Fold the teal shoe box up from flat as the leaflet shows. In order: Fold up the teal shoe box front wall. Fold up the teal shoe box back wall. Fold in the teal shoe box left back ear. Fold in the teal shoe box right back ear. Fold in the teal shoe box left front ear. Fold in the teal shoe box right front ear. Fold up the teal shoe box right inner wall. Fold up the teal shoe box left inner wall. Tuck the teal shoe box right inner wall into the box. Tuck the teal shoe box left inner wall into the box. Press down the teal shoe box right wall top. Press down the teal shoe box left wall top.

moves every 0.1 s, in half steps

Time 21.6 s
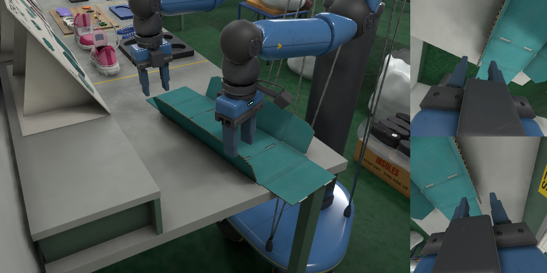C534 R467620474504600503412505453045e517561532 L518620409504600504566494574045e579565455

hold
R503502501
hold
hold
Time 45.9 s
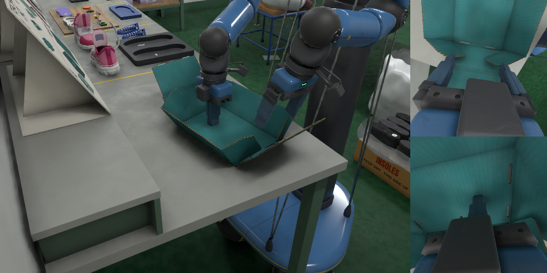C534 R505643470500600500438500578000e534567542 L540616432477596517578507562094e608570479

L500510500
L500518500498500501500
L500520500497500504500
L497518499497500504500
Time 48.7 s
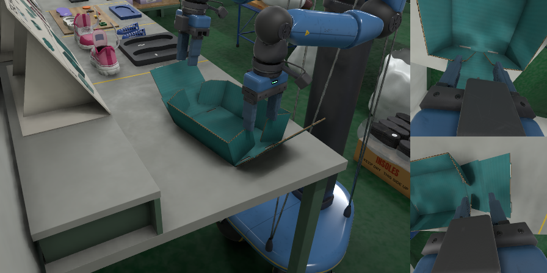C534 R485607496484598486437501578041e543570563 L532621436497600502578501563067e603570473

R420498595
R422500594504502498513
R434500579
R450502561
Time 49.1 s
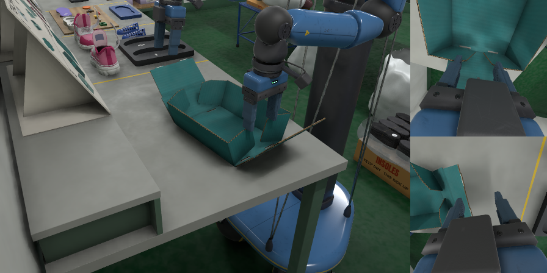C534 R469607516486598487438501578065e543570563 L532621436497600502578501563067e603570473

R471514532499498498500
R489532510492496493500
R496558497482496486500
R499580494473494482500
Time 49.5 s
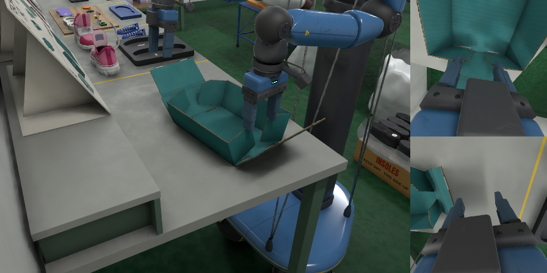C534 R465614520492598480436511576065e542570562 L532621436497600502578501563067e603570473

R499580494473494482500
R499568494477496485500
R500538496487498491500
R499512498
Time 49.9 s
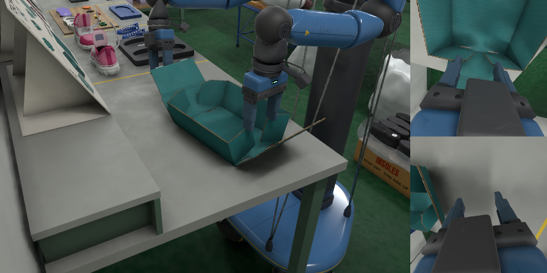C534 R465628519504593464436530571065e540570562 L532621436497600502578501563067e603570473

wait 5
R498500496
hold
hold
hold
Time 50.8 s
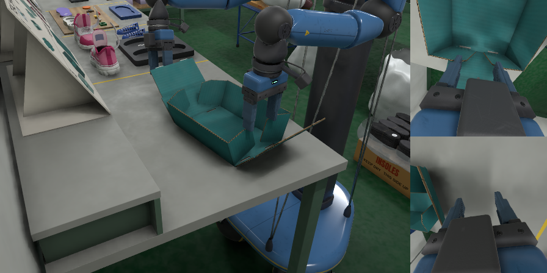C534 R465628519504593463436530570065e540570562 L532621436497600502578501563067e603570473

R518490478
R535476458500498500500
R537464453
R533458455498500501500
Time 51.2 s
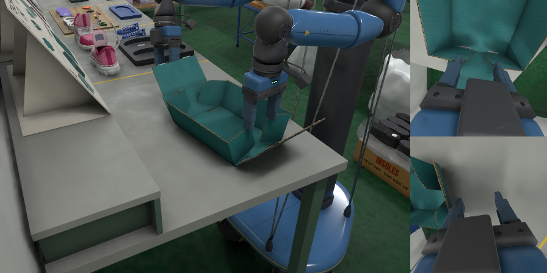C534 R472622511503593464435530570065e543570563 L532621436497600502578501563067e603570473

R533460455496500504500
R534464452493500508500 L503514501
R537468448491500509500
R539472447492500511500
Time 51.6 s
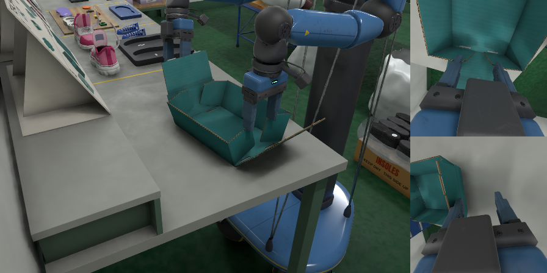C534 R480614500497591459433529569065e548570566 L532621436497600502578501563067e603570473

R533480459501502515500
R523486473511506517500
R514490482519510520500
R509494491521512521500 L502516499502500499489
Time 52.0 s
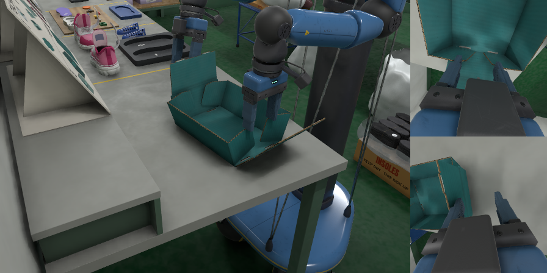C534 R485611495482593469435512575065e550569570 L532621436497600502578501563067e603570473

R504498496513506513500 L502518499
R501500497504502504500 L503522501501500497478
L503526501
L503528501501500497469
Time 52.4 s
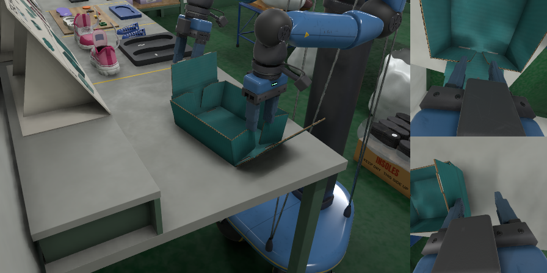C534 R485611495477594473436506576065e549569571 L532623436498600502578500563039e603570473

L502522499
L502518499502500499490
L502520499
L500516500
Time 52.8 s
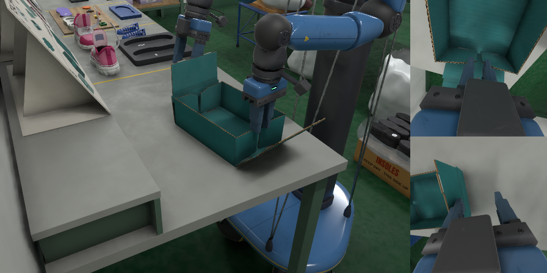C534 R485611495477594473436507576065e549569571 L532625436498600503578500563021e603570473

hold
hold
R514498482506502504500
R528496466512506507500
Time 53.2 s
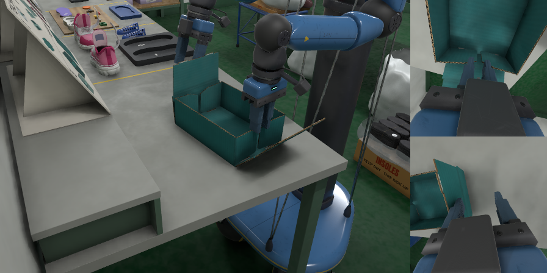C534 R488611493475594476437503577065e549569570 L532625437497600503578500563021e603570473

R533502459512504501500
R532512457508500494500
R530526461507500492500
R525538465506500490500
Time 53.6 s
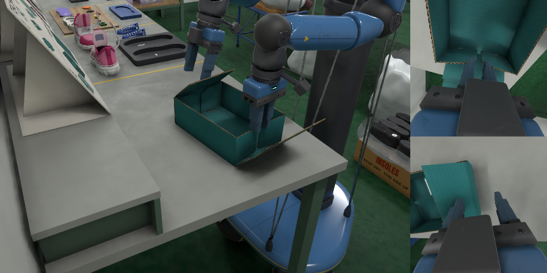C534 R494614485478596483438499578064e544570565 L532625437497600503578500563021e603570473

R520546472505500491500
R514552480505500491500
R507556488502500495500
R503556492498498501489
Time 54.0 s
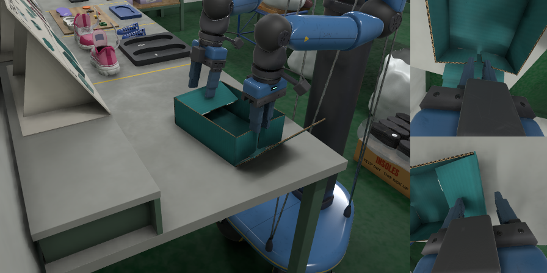C534 R497625481482597485438500578065e542570561 L532625437497600503578500563021e603570473

R503556496
R501556497500500500477
R500554500503502501500
R496548502504502503500
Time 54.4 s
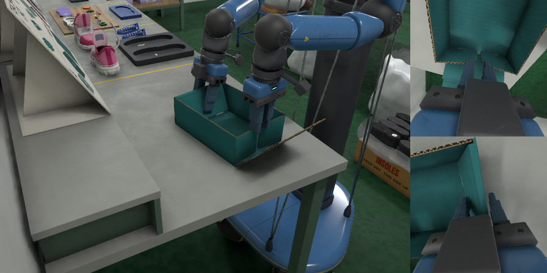C534 R498637481481597486438499579042e542570561 L532625437497600503578500563020e603570473

R496534502504500503500
R497520499504500503460
R495508503501500502460
R490504507501500502490
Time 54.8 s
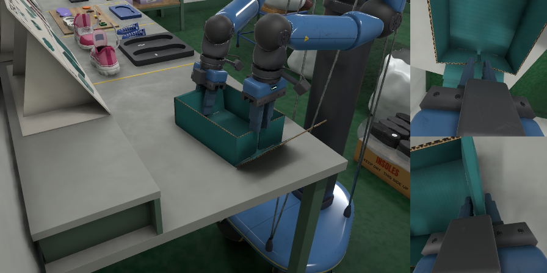C534 R497640481481597485438500579024e542570561 L532625437497600503578500563021e603570473

R489502510506500504490
R492502506506500504491
R495502503506502504493 L504516498
R496500502504502503486
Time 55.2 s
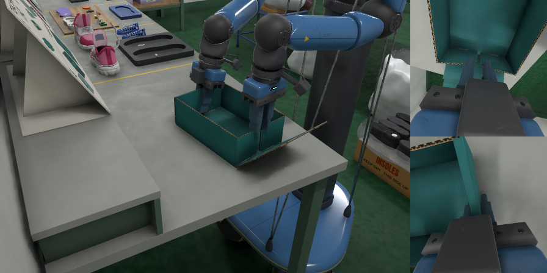C534 R496639482480597486438498578013e542570561 L532625436497600503578501563022e603570473

hold
hold
R496510502504500503508
R496516502
R496524502
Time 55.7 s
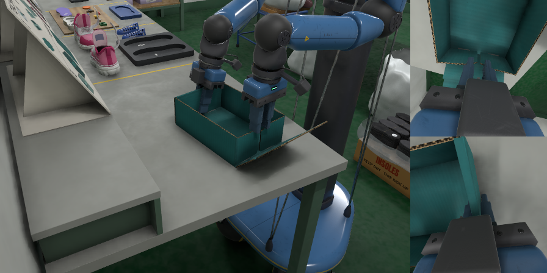C534 R496640482480597486438499578013e542570561 L532625436497600502578501563022e603570473

R496532502
R498528501503502501508
R498530501
hold
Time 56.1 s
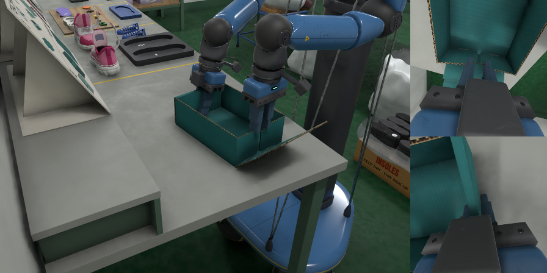C534 R496642483481597487438498578015e541570560 L532625436497600502578501563022e603570473

R496528500
hold
hold
R496518500500502504492 L504492498
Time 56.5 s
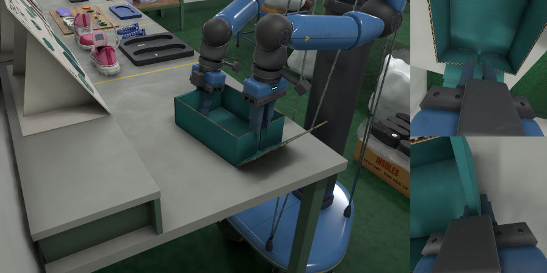C534 R496642483481597488438498578014e541570560 L532625436497600502578501563022e603570473

R496512500 L508470494501498497505
L513452480498486501500
L523446466496470504508
L538448450495450507500
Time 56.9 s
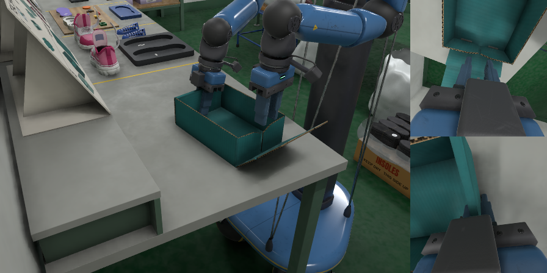C534 R496642483482597487438498578013e541570561 L536616432495600500570503571031e605570474

L549452436493432508504
L551464431494424510500
L549478431496424511509
L548490434501426511500
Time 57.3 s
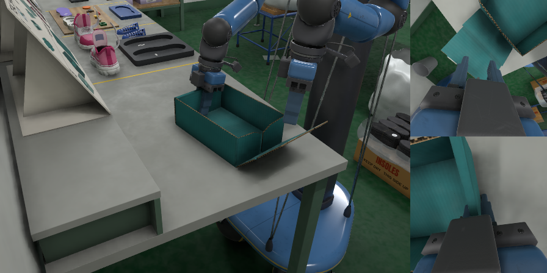C534 R496642483482597487438498578013e541570560 L547608418489599492523510597044e607570477

L549496436503424510508
L547500437505422511500
L545502438507424510508
L541502444506430508500
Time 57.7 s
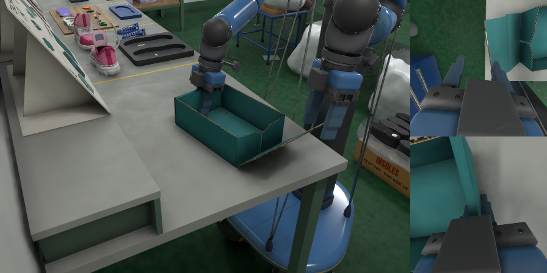C534 R496642483482597487438499578013e541570560 L558607405486599490465505594060e605570477

L535502454506442508505
L521506470505464506500
L508516485506482508500
L497548495516496514500
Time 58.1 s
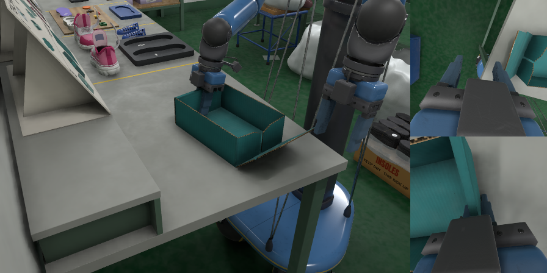C534 R496642483482597487438499578013e541570560 L563608398483598490438497579065e604570475

L493576499524506522500
L494584501528508524500
L494576501524506522500
L496544500513504513500
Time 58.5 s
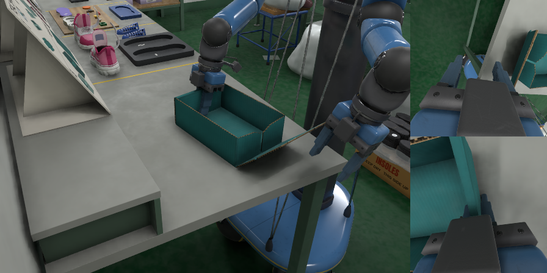C534 R496642483482597487438499578013e541570561 L562625398467594510444472578065e602570469

L498514501
hold
hold
L484490517
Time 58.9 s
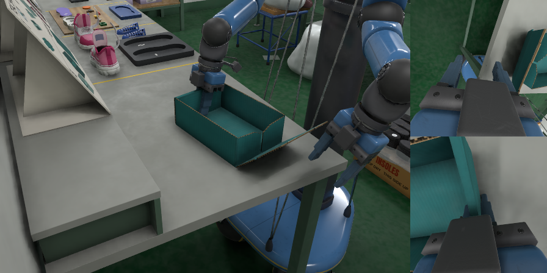C534 R496642483482597487438499578013e541570560 L562627399465593512446470578065e602570469

L468478536
L463470543500500500500
L463464543499500503500
L464464540496500506500
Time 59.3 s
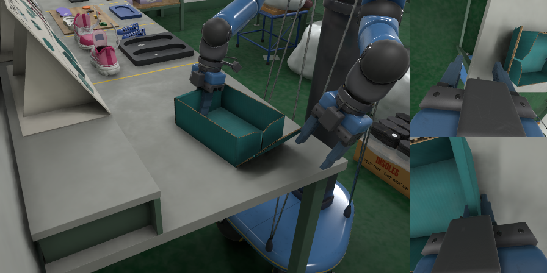C534 R496642483482597487438499578013e541570560 L555620407464593511446470578065e604570475

L464468540495500507500
L462472541494500510500
L462476541493500508500
L469482533487496500500
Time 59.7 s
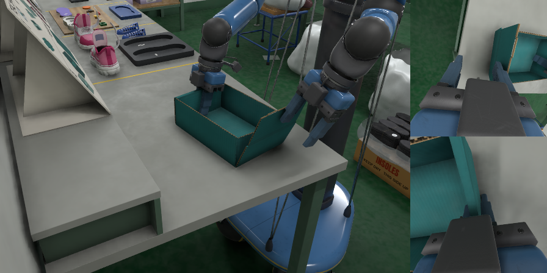C534 R496642483482597487438499578013e541570560 L547614417459591506447471580065e608569483

L478488524480494492500
L484490521476490487500
L484490521472488485500
L480492528477492485500
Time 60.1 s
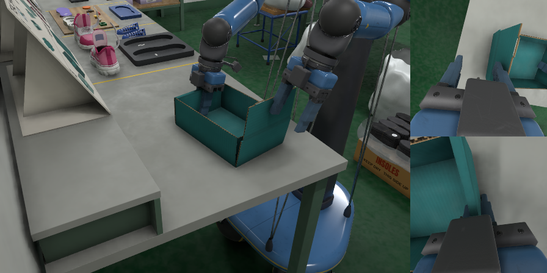C534 R496642483482597487438499578013e541570560 L544611422466594489441488580065e617568487

L472494534485494487500
L467504536496496491500
L465514537505500491500
R496512500 L468526536509500491500
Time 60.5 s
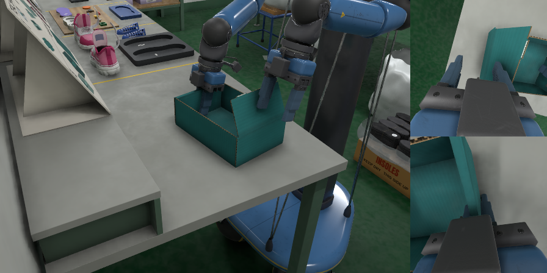C534 R496642483482597487438499578013e541570560 L537612430477595480437501578064e618568482

L471538532508500494500
L478548524508500494500
L484552517508500494500
L489554510
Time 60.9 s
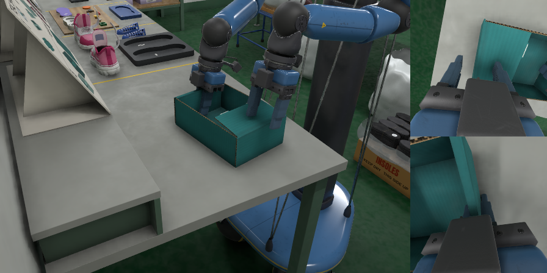C534 R496642483482597487438499578013e541570560 L533621436482597485437501577065e615569479

L496558504501502502489
L499558503
L499556503500500500477
L499552498499500498500
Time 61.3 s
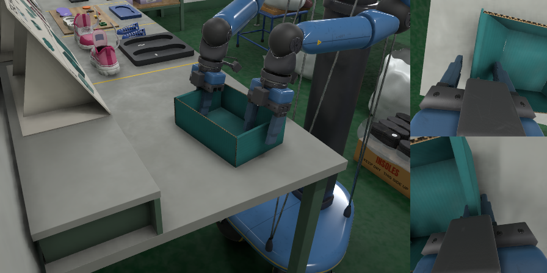C534 R496642483482597487438499578013e541570560 L532633437481597485437500578059e615569479

L500546496496500497500
L501534497496498497500
L501520497496498497460
L501508493497500499460
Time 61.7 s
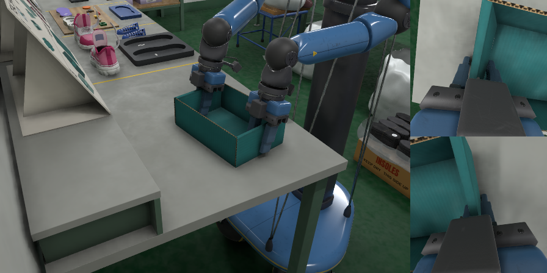C534 R496642483482597487438499578013e541570560 L532640437483597483437502577034e614569478

L505504488499500498490
L507502488496500497490
L506500490496500496490
L505500491496500496474
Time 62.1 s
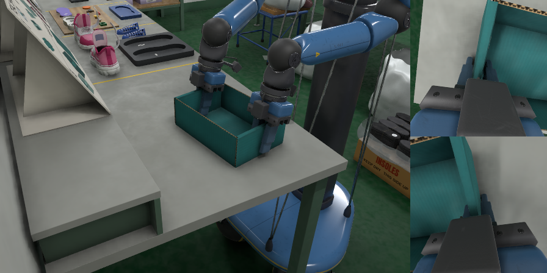C534 R496642482482597487438499578013e541570560 L533640436482597484437501577026e615569479

hold
hold
hold
hold
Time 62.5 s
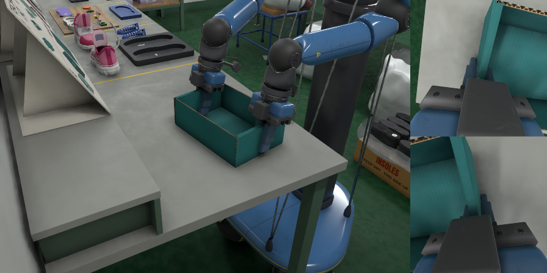C534 R496642482482597487438499578013e541570560 L533639435482597484437501578013e615569479

hold
L501510497496498497508
L501516497
L501526497
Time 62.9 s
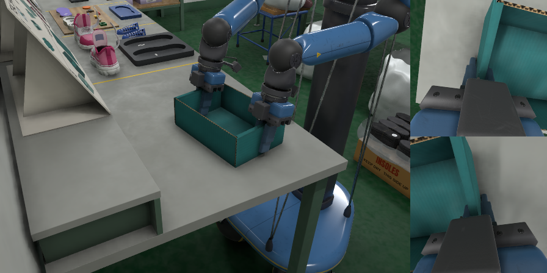C534 R496642482482597487438499578013e541570560 L534640435482597483437502578014e614569479

L501532497
L499528498499500498508
L499528498
hold
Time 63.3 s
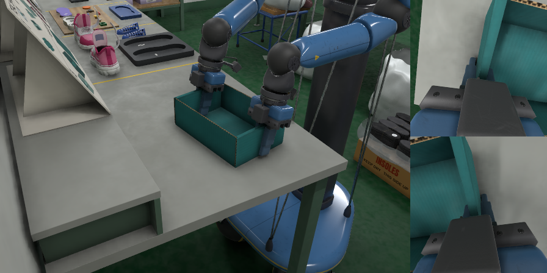C534 R496642482482597487438499578013e541570560 L534642435483597484437502578015e613569478

L498526496
L498526496
hold
R496512500501500506514 L498526496496500502514
R496510500 L498520496
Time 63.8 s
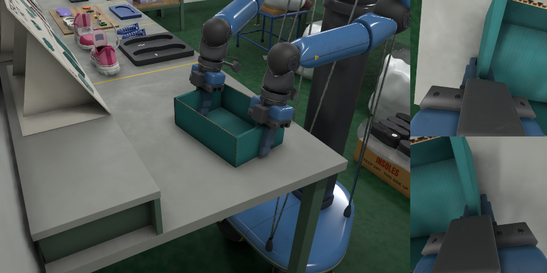C534 R496642482482597487438499578013e541570560 L534642435484597484437502578014e613569478

R496508500501502506517 L498516496496500502515
R496504500 L498508496
R496500500500500504526 L498500496496500502515
R497494499500500504500 L496494497
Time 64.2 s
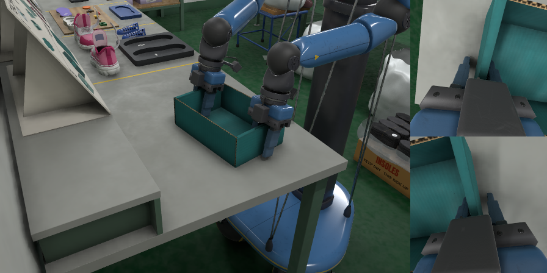C534 R496641483481597488438498578040e541570561 L534641435484597483437503578041e614569478

R497484499 L497484499
R499466498497500504500 L497464499
R502448499 L500448500499500503500
R502430499496500502500 L501430502500500504500
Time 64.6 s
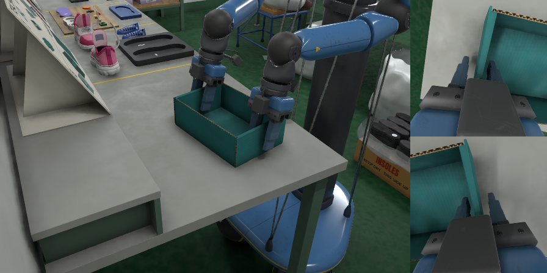C534 R496634482479597487438497578040e542570562 L533634435483597482437503578040e615569479

R501418497496500502500 L501418502500500504500
R501414497496498502500 L498414501498500505500
R500416496496498502500 L498418501498500505500
R500428496496500502500 L498428501
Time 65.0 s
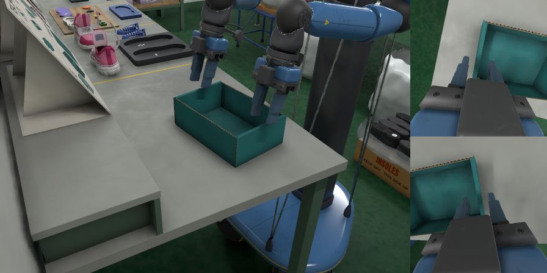C534 R496616482478596483437499578040e543570563 L533616435478596482437501578040e618569480

R501444497496500502500 L498446501501502502500
R499470498 L497470499
L499490498
R500500500
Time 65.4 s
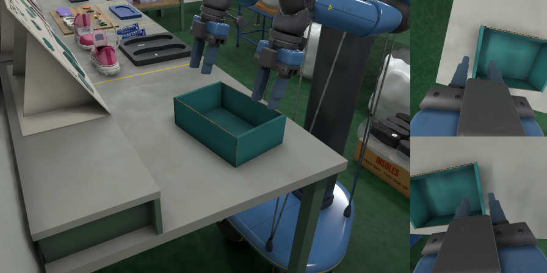C534 R496608481477596482437500578040e543570563 L533608435477596482438500578040e617569480

hold
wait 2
L501500502
R501500502 L502500504
hold
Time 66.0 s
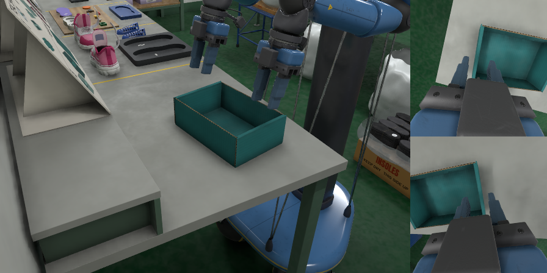C534 R496608482477596482437500578040e543570563 L533608435477596482438500578040e617569480

hold
hold
hold
hold
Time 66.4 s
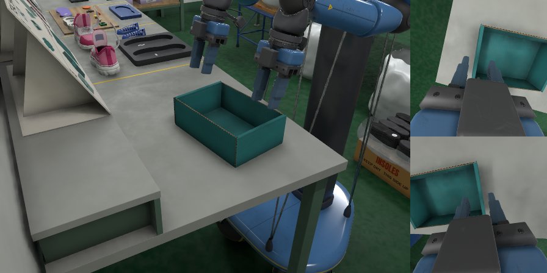C534 R496608482477596482437500578040e543570563 L533608435477596482438500578040e617569480

hold
hold
hold
hold
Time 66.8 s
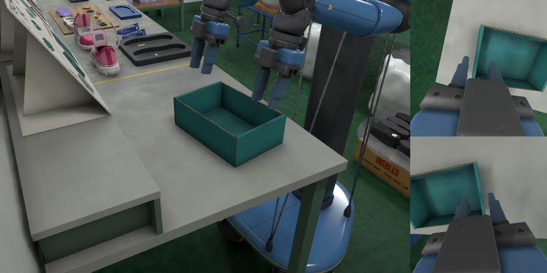C534 R496608482477596482437500578040e543570563 L533608435477596482438500578040e617569480

done
